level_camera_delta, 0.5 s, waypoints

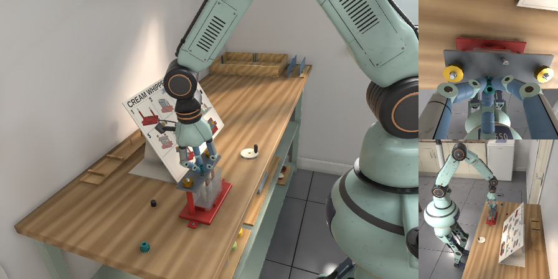R -56 462 687, 8 99 9, 75 -12 65, 10, tips 0 -11 146, 11 8 146, -12 6 147. Base. Camera 1421, -3 49 87, 100 7 0

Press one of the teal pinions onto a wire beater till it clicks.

R500512500500500500490t500510495i488492493m518493490 B500500500
